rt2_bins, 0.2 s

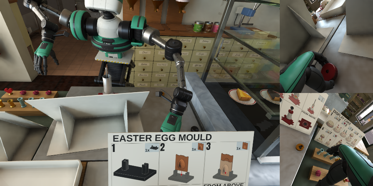R 457 -220 175, 0 0 -100, 100 0 0, 96, tips 15 -12 123, 21 106 124, 4 106 125, -13 107 122, -28 104 102. L 677 443 18, 0 0 -100, -95 32 0, 49, tips 15 -16 124, 24 -80 125, 6 -80 125, -10 -40 64, -21 -39 58. Base. Camera 1132 378 607, -79 -11 -60, -17 98 5

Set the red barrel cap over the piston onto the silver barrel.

0 128 128 128 128 128 128 0 128 128 128 128 128 128 128 128 128 128 128 128 128 128 128 127 128 128 128 128 128 166 128 126 128 128 133 127 127 132 127 128 128 126 128 128 126 128 128 128
